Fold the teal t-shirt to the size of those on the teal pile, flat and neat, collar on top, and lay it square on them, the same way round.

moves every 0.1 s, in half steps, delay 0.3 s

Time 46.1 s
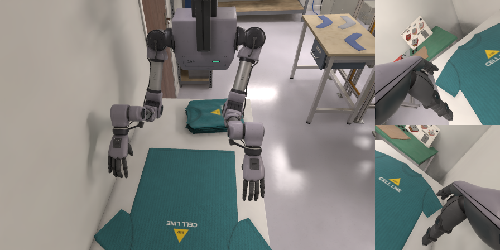C543 R421706415500600500489500401096t515488623i526605624m505606625r484606622l460602603e440702503 L543714389500600500511500599096t515512623i526395624m505394625r484394622l460398603e542697486

hold
R504506505t500503501i500497501m500496500r500496500l501497501 L504504500t500497501i500503501m500504500r500504500l501503501
R510516512500502500500t500507501i499493501m500493500r501493500l501495503 L509510500500502500500t500493501i499507501m500507500r501507500l501505503
R517528523500506500500t500510501i499490501m500490500r501491500l501493503 L518520500500506500500t500490501i499510501m500510500r501510500l501507503
R522538532500508500500t500510500i499490500m500490500r501490500l501495503 L525528500500508500500t500490500i499510500m500510500r501510500l501505503
R528552542500508500500t500510500i499491500m500490500r501490500l501495502 L534538500500508500500t500490500i499509500m500510500r501510500l501505502
R535564550500510500500t500501500i500501500m500499500r501494500l501495502 L540546501500510500500t500499500i500499500m500501500r500505500l501505502
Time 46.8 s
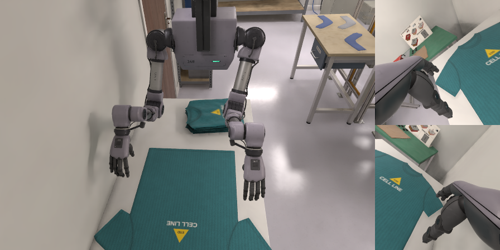C543 R422708417500600500488500401091t515494624i525599626m505601625r484600622l461598605e441703505 L544715389500600500512500599092t515507624i525401626m505399625r484399622l461402605e543698486

R539568555500510500500t500514500i500493500m500495500r500494500l502493502 L543548500500510500500t500485500i500506500m500504500r500505500l502507502
R541568556500512500500t500503500i500499500m500498500r500499500 L544550498500512500500t500497500i500501500m500502500r500501500
R535564553500510500500t500503500i500498500m500495500r500498500 L539544498500510500500t500498500i500503500m500505500r500503500
R529554543500508500500t500503500i500499500m500498500 L534538500499508502500t500499500m500501500
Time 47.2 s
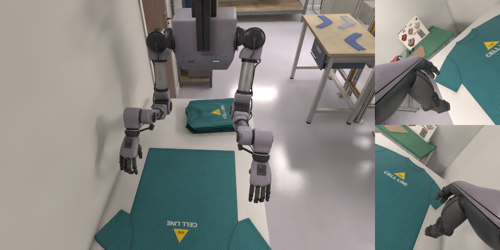C543 R429719426500600500481500402075t515502624i525592626m505592625r485590622l463591608e451708516 L552724389500600500519500598075t515498624i525408626m505408625r485410622l463409608e552701488

R522542535502508501500t501521498i499490500m500495500 L527530501499506502500t501481498i499509500m500504500
R518530525502506501500t500499500i500501500m500499500 L520522501498506499500t500501500i500499500m500502500
R510518515i500501500 L512512499i500500499m500501500
Ri500503499
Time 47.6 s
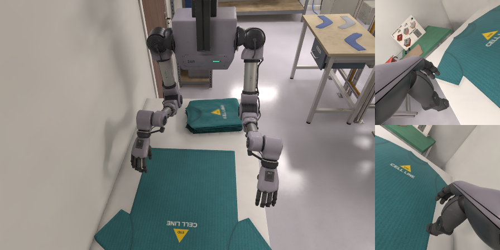C543 R436732436500600500474500403061t515511625i524587626m505587625r486587622l464587609e465710531 L560733389500600501526500597063t515490625i524412626m505412625r486413622l464413609e562703489

hold
hold
hold
B500501498
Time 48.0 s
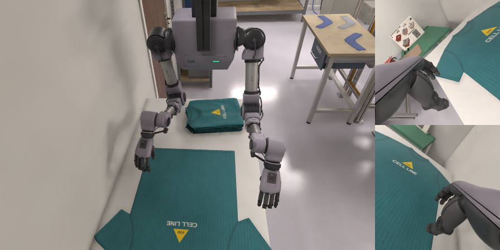C543 R438735439500600500472500404063t515509625i524586625m505586625r486587622l464587609e470709535 L562736389500600500528500596063t515492625i524414625m505414625r486413622l464413609e566703490

B502504493
B503508485
B505513477
B507517469
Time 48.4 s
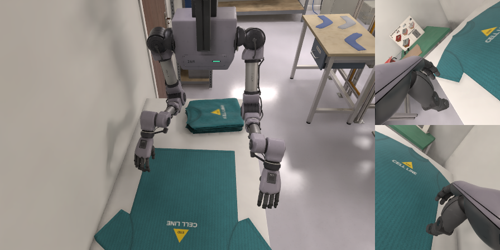C543 R438735439500600500472500404063t515508625i524586625m505586625r486587622l464587609e470709535 L562735389500600500528500596064t515493625i524414625m505414625r486413622l464413609e566703490

B508521463
B510524456
B512527449
B513531443
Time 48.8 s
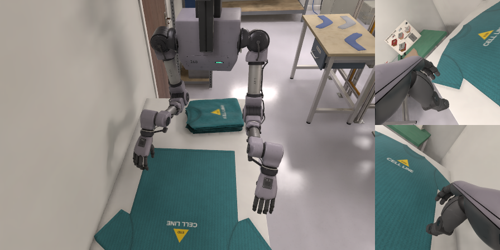C543 R436735442500600500465500406063t515508625i524586625m505586625r486587622l464587609e474709535 L556735382500600500535500594064t515493625i524414625m505414625r486413622l464413609e567703484

B514533439
B516536433
B517538429
R499500497 B518540425
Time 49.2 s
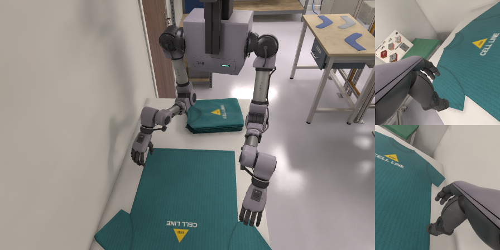C543 R432735448500600500450500413063t515508625i524586625m505586625r486587622l464587609e485709534 L541735370500600500550500587064t515493625i524414625m505414625r486413622l464413609e569703470

B519542421
B519543420
B520545417
B521546415
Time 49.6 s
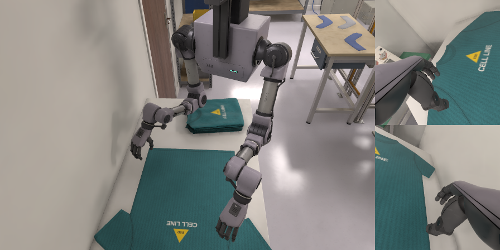C543 R430735458500600500433500426063t515508625i524586625m505586625r486587622l464587609e499709531 L519735358500600500567500574064t515493625i524414625m505414625r486413622l464413609e567703450

B521546415
B521545415
B521545414
B520544418
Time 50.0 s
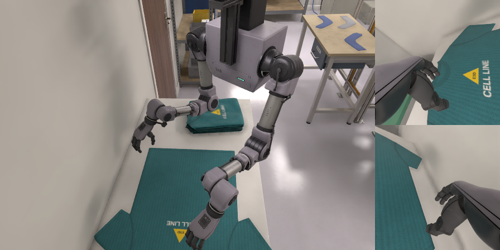C543 R429735469500600500417500445063t515508625i524586625m505586625r486587622l464587609e514709523 L492735350500600500583500555064t515493625i524414625m505414625r486413622l464413609e561703428

B520543419
B519542422
B517539426
B516537431
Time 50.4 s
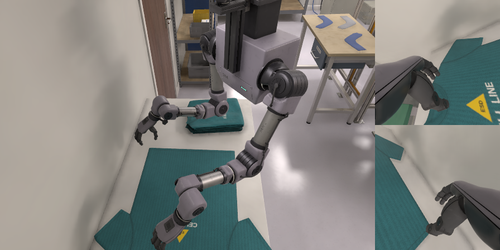C543 R431735480500600500406500467063t515508625i524586625m505586625r486587622l464587609e527709511 L462735350500600500595500533064t515493625i524414625m505414625r486413622l464413609e549703408

B515534437
B514532441
B512528448
B510525454
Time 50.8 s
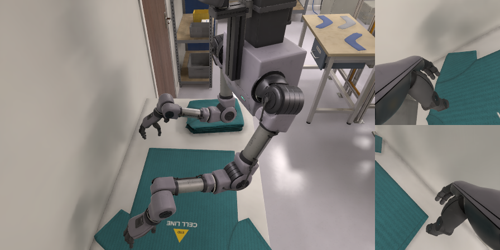C543 R436735489500600500401500488063t515508625i524586625m505586625r486587622l464587609e535709499 L437736355500600500599500511064t515493625i524414625m505414625r486413622l464413609e534703393

B509522460
L500500500 B507518466
B506514474
B504510482
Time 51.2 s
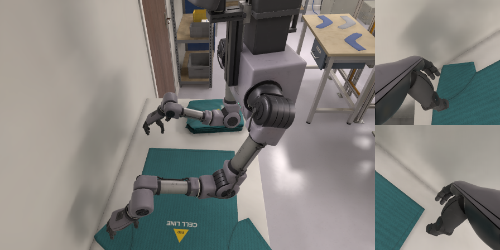C543 R439735495500600500400500503063t515508625i524586625m505586625r486587622l464587609e540709488 L421735362500600500600500496064t515493625i524414625m505414625r486413622l464413609e521703384

B502506490
hold
hold
hold
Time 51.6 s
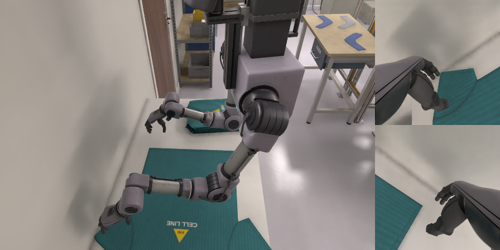C543 R441735497500600500401500511063t515508625i524586625m505586625r486587622l464587609e541709483 L414735366500600500599500489064t515493625i524414625m505414625r486413622l464413609e514703381

hold
hold
R497506496500496500500 L492506498
R496514491500494500500 L483512498
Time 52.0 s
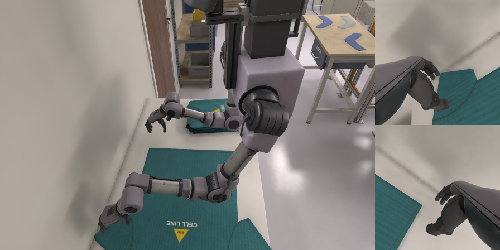C543 R441735497500600500401500511063t515508625i524586625m505586625r486587622l464587609e542709482 L414735366500600500599500489064t515493625i524414625m505414625r486413622l464413609e514703380

R494520486500492500500 L473516495
R491528482500488500500 L467522494
R491536479500486500500 L464532492
R490544477499484502500 L461540493
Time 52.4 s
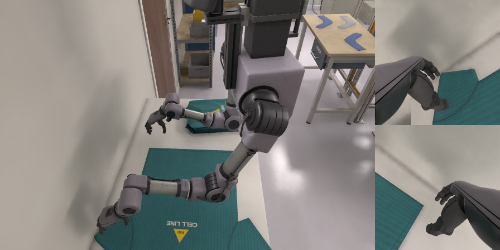C543 R441737496500600500400500508063t515508625i524586625m505586625r486587622l464587609e541709482 L411737366500600500599500489064t515493625i524414625m505414625r486413622l464413609e513703380

R490548477499486502500 L463546494
R492554477500488500500 L467554494
R492552480500492500500 L478554495
R494550481497494501500 L485552494
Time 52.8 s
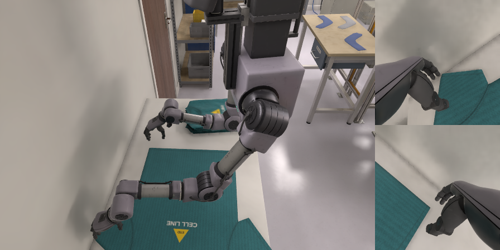C543 R439746491500600500400500497063t515508625i524586625m505586625r486587622l464587609e541709481 L403745364500600500599500489064t515493625i524414625m505414625r486413622l464413609e506699379

R496544486 L490548497
R498536492500498500500 L494540499
R498526495 L496530500
R498520495 L498522499
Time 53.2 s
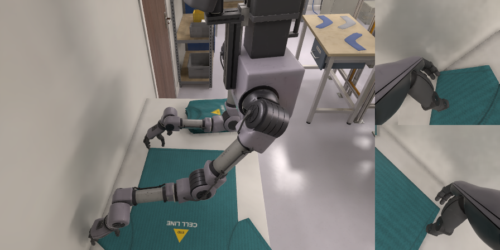C543 R437757487500600500400500491063t515508625i524586625m505586625r486587622l464587609e541709481 L398756363500600500599500489064t515493625i524414625m505414625r486413622l464413609e500695379

R499510497 L500512500
hold
hold
hold
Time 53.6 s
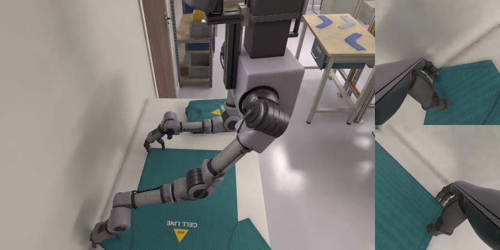C543 R437762486500600500400500491063t515508625i524586625m505586625r486587622l464587609e540709481 L398762363500600500599500489064t515493625i524414625m505414625r486413622l464413609e497693379

R500502500 L501502498
R500506500 L500504500
R500506500 L500506500
R500506500 L500506500
R500506500 L500506500
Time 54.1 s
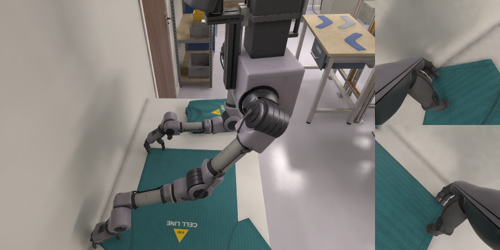C543 R437762486500600500400500491063t515508625i524586625m505586625r486587622l464587609e540709481 L398762363500600500599500489064t515493625i524414625m505414625r486413622l464413609e497693379

R500506500 L500506500
R500506500 L500506500
R500506500 L500506500
R500506500 L500506500
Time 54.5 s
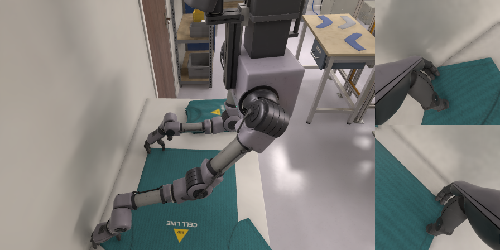C543 R437764486500600500400500491063t515508625i524586625m505586625r486587622l464587609e540709481 L398764363500600500599500489064t515493625i524414625m505414625r486413622l464413609e496693379

R500506500 L500506500
R502506501 L500508500
hold
Lt500498500i500499501
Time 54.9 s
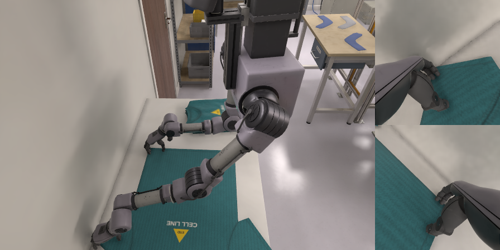C543 R437765486500600500400500491064t515507625i524586625m505586625r486587622l464587609e540709482 L398765363500600500599500489064t515493625i524414625m505414625r486413622l464413609e496692379

L504506500
Rm500501500
Lt499497500m500498501
Rm500502500
Rm500502501
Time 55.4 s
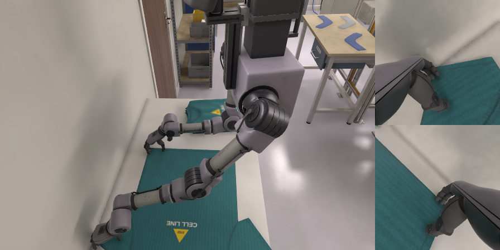C543 R436765486500600500400500491064t515507625i524586625m505586625r486587622l464587609e540709482 L397765363499600500599501489065t515494624i524414626m505414625r486413622l464413609e495692379

R503506499
Rt500503500i500497501m500498501r500497500l501498500 Lt500497500i500502500m500502500r500503500l501502500
Rt500512499i499493500m500497500r501494500l501494500 Lt501492500r500505500l501505500
Rt501525497i499487499m500494499r501494500 Lt501478498i499510499m500506499r500505500l501505500
Rt502532494i499483498m500491499r501494500l501495500 Lt502465493i499517498m500510498r500504500
Rt502523495i499486498m500490499r501493500l501494500 Lt503462489i498521497m500514498r500505500l501504500
R504506502t500507499i499492499m500492500r501491500l502492500 Lt502479493i499515497m500513498r501507500l501507500
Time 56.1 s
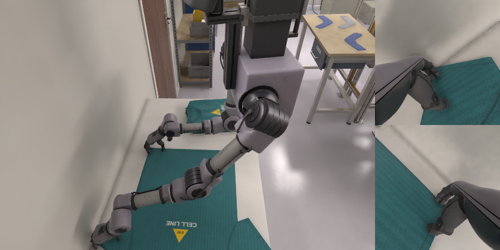C543 R436765486500600500400500491055t515513624i524582625m505584625r486583622l465582609e540709482 L397765363499600500599501489059t515489624i524416626m505415625r486417622l464417609e496692379

Rt499496502i500496500m500494500r501490500l502490500 Lt500498501i499507499m500509500r501509500l502509500
Rt499493503i500499501m500496501r501491500l502492500 L502504501t499510506i500500501m500505501r501510500l502510500
R504506500t499493502r501494500l501494500 L502506501t499511506r501511500l502510500
R504508500m500498501r500496500l501496500 Lt499509503m500502501r501508500l502508500
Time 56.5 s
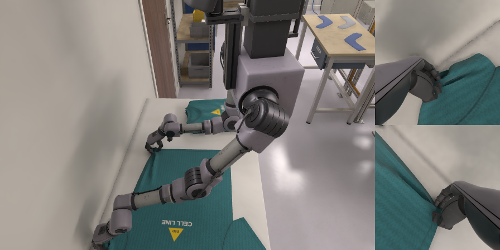C543 R436765486500600500400500491017t516538620i522567624m505572624r487573622l466574609e540709482 L397765363499600500599501489003t517452616i522437623m505431623r487424622l466424609e495692379

Rt500495502r500497500l501497500 Lt499506502i500498501r501506500l501505500
Rt500495502i500501501 Lt499506502i500497502l501503500
Rt500495502i500502501m500501501r500501500l500501500 Lt499506502i500496502m500498502r500501500l500500501
Rt499490502i501507501m500505501r499507500l499506501 Lt499512502i501491502m500493502r499492500l499493501
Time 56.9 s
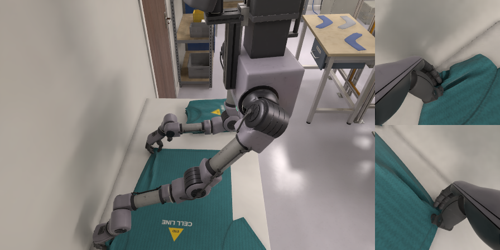C543 R436765486499600500400499491020t516532622i522565624m505568624r488565622l468566609e540709482 L397765363499600500599501489011t516463622i522438623m505436624r488437622l468436609e495692379

R506508501t499485501i501511500m500509500r499511500l497512500 Lt499518502i501486501m500487501r499486500l497486500
Rt499485501i501512500m500510500r499512500l498512500 Lt500518502i501486501m500486501r499489500l498489500
R506508501t500486501i501509500m500508500r499509500l498508499 Lt500515500i501488500m500489500r499490500l498491499
R509506500t500488501i501506501m500506501 L509510500t500513500i501492500m500492500
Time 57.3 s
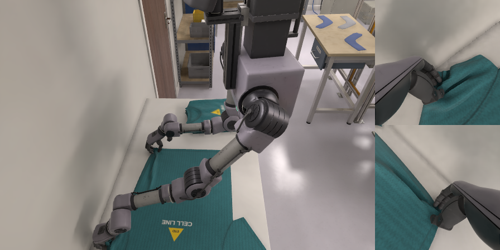C543 R436765486500600500400499491026t516529623i522569625m505570625r487568622l467569610e540709482 L397765363499600500599501489022t515470623i522434625m505433625r488434622l468433610e495692379

Rt500490500i500504500 L509508500t500513500i501493500m500494500
Rt500492500i500502500 Lt499512500
R504508500t500502500i500497500m500497500r500497500l500498500 Lt499502501i500501501m500503501r500502500l500502500
Rt500515499i500494500r500496500l501496500 Lt500489499i500506500m500503500r500505500l501504500
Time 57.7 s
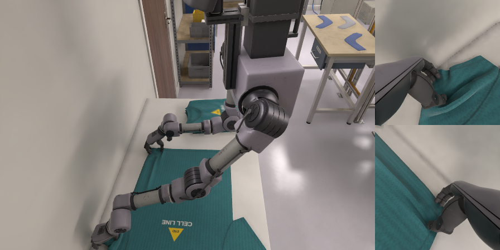C543 R436765486500600500400500491051t515515624i524580626m505580625r486579622l465579609e540709482 L397765363499600500599501489045t516481624i523422625m505420625r486421622l465421609e495692379

Rt502532493i499486498m500493498 Lt502472495i499513498m500506499
Rt504545485i498478495m500488497r500497500l501497500 Lt503462488i498520496m500509498
Rt504535486i498479495m500487497r500495500l501495500 Lt503468488i498519496m500511498r500504500l501503500
Rt501513495i499489497m500491499r501492500l501493500 Lt501487496i499511498m500508499r501506500l501506500
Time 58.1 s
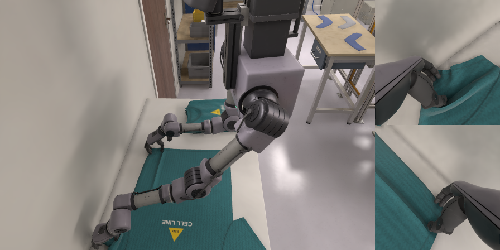C543 R436765486500600500400500491043t515520624i523577625m505578625r487576622l466576609e540709482 L397765363499600500599501489041t515479624i523423625m505422625r487424622l466424609e495692379

Rt500500502i499493499m500495500r501491500l502492500 L502506501t500502503i500504500m500504501r501508500l502508500
R502506501t499494504i500496500m500498501r501492500l501493500 Lt499507504i500502500r501507500l501507500
Rt499490506i500499501m500500502l501495500 Lt499508504i500501501r500505500l501505500
Rt499490505r500496500l501496500 L506508501t500508503i500499501m500500501r500504500l501504500
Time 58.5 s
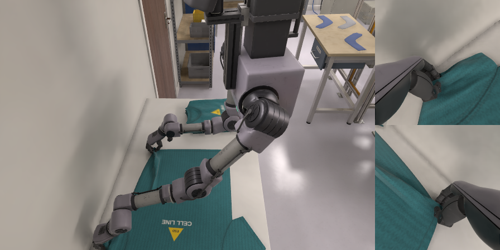C543 R436765486500600500400500491000t517550616i522563623m505565623r487569622l467570609e540709482 L397765363499600500599501489002t517451617i522437623m505432623r487430622l467429609e495692379

Rt499491503i500502501r500499500l500499500 Lt500506502i500498501m500499501r500501500l500501500
Rt499489503i500505501m500504501r500503500l499504500 Lt500510502i501494501m500497501r500497500l499497500
Rt499484503i501509501m500507501r499508500l498508500 Lt499514502i501491501m500495501r499493500l498493500
Rt499484503i501509502m500508502r499509500l498508500 Lt499514502i501490501r499492500l498493500
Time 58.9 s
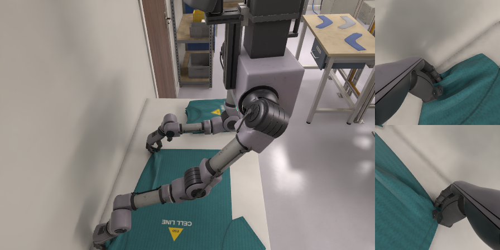C543 R436765486500600500400499491006t516541621i522561624m505563624r488562622l469563609e540709482 L397765363499600500599501489009t516460621i522439624m505434624r488437622l468436609e495692379

R506508501t499484502i501508501m500506501 Lt499512502i501491502m500495502
R509508500t499486502m500505501 L506508501t500510502i501493502
R509508500t499488501i500504500 Lt500509501m500497501
Rt499489501 Lt500507501m500497501
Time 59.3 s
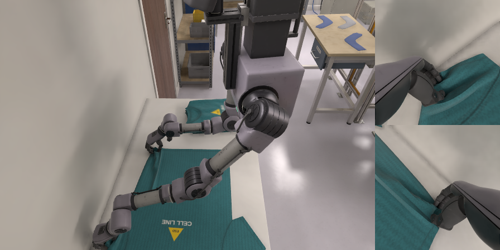C543 R436765486499600500400499491024t516530623i522569625m505570625r487571622l467571609e540709482 L397765363499600500599501489027t515473623i522431624m505431624r487429622l467429609e495692379

Rt500499501i500497500m500497500r500497500l500498500 L508508502t500499500i500501500m500499500r500504500l501503500
R506506501t501513498i500494499m500497499r500495500l501496500 Lt501487498i500506499m500503499r501507500l501506500
Rt502529492i499487497m500493498 Lt502475494i499512497m500507498
Rt504541482i498480493m500489496r500497500l501497500 Lt503467488i499517495m500510497
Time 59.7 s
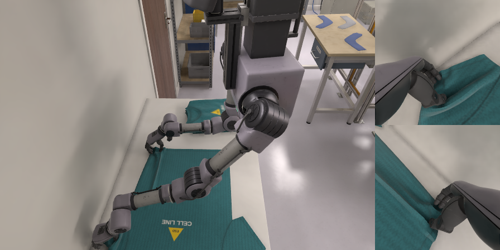C543 R436765486500600500400500491036t515521624i523573625m505572625r487572622l467572609e540709482 L397765363499600500599501489037t515480625i523428626m505428625r487428622l467428609e495692379

Rt504532484i499482494m500489497r500497500l501497500 L504506500t504470486i499517494m500510497r500502500l501502500
Rt502515493i499488497r500495500l501495500 Lt502485493i499510497m500507499r500503500l501504500
R500504500t501508498i499491498m500495500l501495500 L503504499t501493498i499508498m500503500r500504500
R502506501t501502500i499493499m500496500r500495499l501496500 L502506501t501499501i500505500m500502501r500504500l501503500
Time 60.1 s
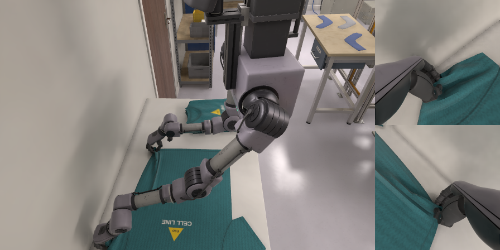C543 R437765486500600500400500491000t516548617i522561622m505564623r487567622l468568609e540709482 L397765363499600500599501489001t516454618i522440623m505437623r488435622l468434609e495692379

Rt500498502i500495499m500497500r500496499l501496500 Lt500502502i500504500r500504499l501503500
Rt500495503i500497500m500498500r500496500 L503508499t500504502i500502500m500501501l501503500
R504508500t500495503i500498500m500499500r500499500 L504508500t500503502i500500501
Rt499492503i500501501m500501501r500502500l500502500 Lt500506502i500498501m500498501r500498500l500498500
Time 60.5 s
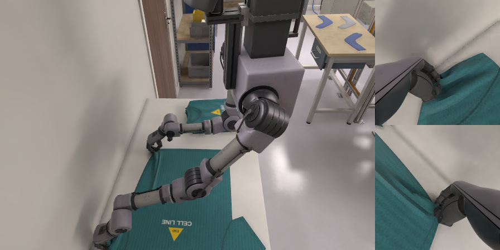C543 R436765486500600500400500491000t516548618i522561624m505562624r488561622l469562609e540709482 L397765363499600500599501489001t516456620i522441624m505439624r488439622l469438609e495692379

Rt499489504i500504502m500503502 Lt500508503i500495502
Rt499487504i500503502m500501502r500502500l499503500 Lt500502501i500498501m500499501r500502500l500501500
R506508501t499493503i500500501m500499501r500499500l500499500 Lt501490497i500503499m500502500l501504500
R507508499t500501500i500498499m500499500r500496500l501496500 L507508499t502478491i499509496m500506498r500503500
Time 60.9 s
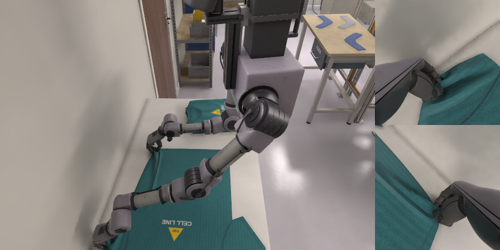C543 R436765486499600500400499491003t516542621i522559624m505561624r488560621l469561609e540709482 L397765363499600500599501489006t515461622i521442624m505440624r488440621l469439609e495692379

R507508499t501514495i499492497m500496498r500495500l501495500 Lt503475488i499512495m500507497r500502500
Rt502522490i499488495m500494497l501496500 Lt503479490
Rt504529484i499483493m500491496r500498500 Lt505471483i499517493m500508497
Rt505532481i498480491m500491496 Lt505468481i498519492m500509497r500501500l500501500
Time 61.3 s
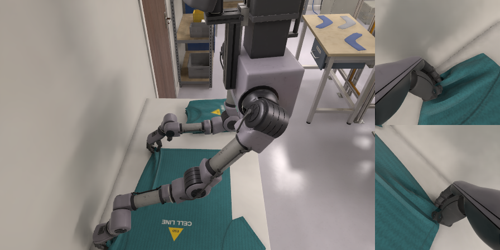C543 R436765486500600500400500491004t516540623i521559625m505560625r488558622l469559609e540709482 L397765363499600500599501489000t515457621i521442624m505442624r488443621l470442609e495692379

Rt505531481 Lt506468480i498520491m500510496
Rt506531481i498479491m500490496r500499500 Lt506467480i498521491r500502500l500502500
Ri498478490m500489495r500498500l500499500 Lt506467479m500511496
Li498522491
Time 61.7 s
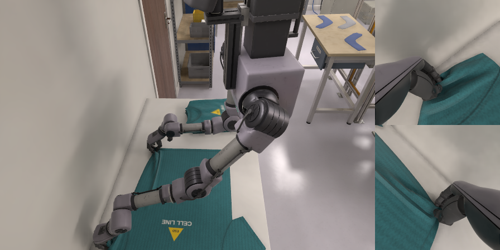C543 R437765486500600500400500491000t514547620i521558624m505558624r488556622l470556609e540709482 L397765363499600500599501489000t515456621i521442624m505442624r488444621l470443609e495692379

Rt507531480m500488495l500498500 Lm500511495r500501500l500501500
Ri498477490 Lt506466479i498522490m500511495r500501500
Li498523490m500512495r500502500l500501500
Rr500499500 Lt506465478l500501500
Ri498477489m500488495
Rt507532480 L504508500l500501500
hold
Rm500487495l500499500 Li498523489
Rr500499500
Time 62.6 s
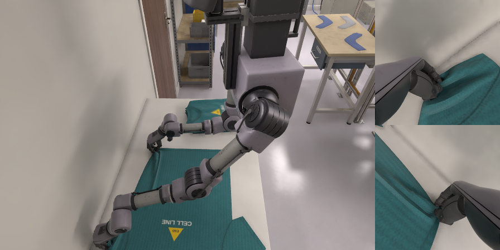C543 R436765486500600500400500491000t514547621i521558625m505559625r489553622l470554609e540709482 L397765363499600500599501489000t515456622i521442625m505443625r489448621l471446609e495692379

Rm500487494
Rt507532479i498476489
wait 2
R504504502500498500500 L510496503
R503502504 L516484504
R501498507m500487494 L516474504500502500500m500512494r500501500
R499494506500500500500 L512468504
R497492505 L512464504
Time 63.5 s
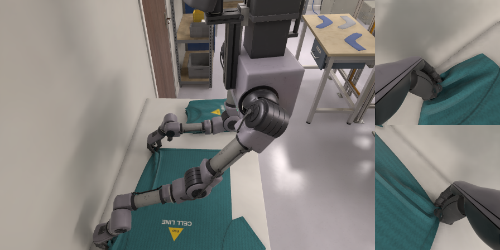C543 R436765486499600500400499490000t514547621i521557625m505558625r489552622l471553609e541709482 L398764363499600500599501489000t515456622i521442625m505443625r489448621l471447609e496693379

R497490505501500503500 L514462503502500501500
R496486507 L516458504501502503500
R496484507499498502500 L518456505
R495480509499498502500 L519450508501502503500
